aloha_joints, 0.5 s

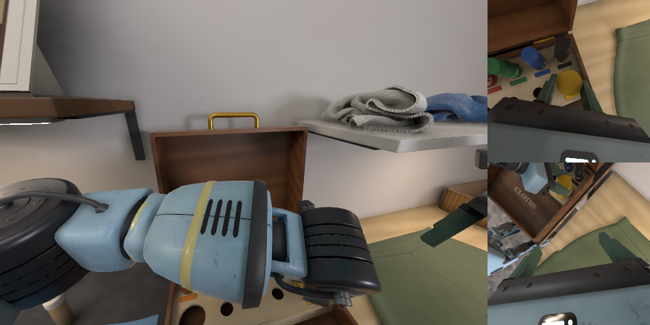R joints 58 88 15 129 123 -95 -13, 350 -336 179, 21 40 -89, 88 -47 -1, 110. L joints 138 -8 -91 96 -106 79 -98, 447 -175 65, 44 -23 -87, -44 -90 2, 44. Torso joints 303. Base. Head -9 20. Camera 238 -14 395, 93 -14 -34, -15 -99 0
[2.401, -0.133, -1.597, 1.682, -1.850, 1.375, -1.714, 0.40, 1.017, 1.530, 0.260, 2.246, 2.143, -1.663, -0.230, 1.00, 0.303, 0.000, 0.000, 0.000, -0.149, 0.350]

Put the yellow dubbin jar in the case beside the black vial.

[2.396, -0.132, -1.606, 1.690, -1.862, 1.370, -1.706, 0.52, 1.016, 1.530, 0.259, 2.246, 2.143, -1.662, -0.230, 1.00, 0.303, 0.000, 0.000, 0.000, -0.149, 0.350]
